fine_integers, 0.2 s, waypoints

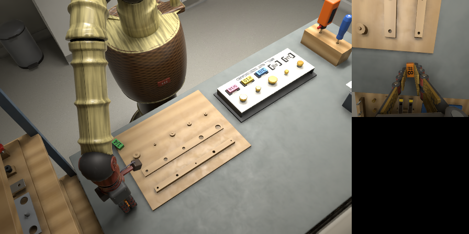R 656 -337 27, 0 1 -100, 97 22 0, 21. Base. Camera 1026 -256 891, -55 19 -81, 45 89 -9
65563,-33709,2722,-19536,-24548,-72,2103,0,0,0

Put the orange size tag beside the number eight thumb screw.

65592,-33748,2917,-19550,-24562,-64,11,-3,9,0
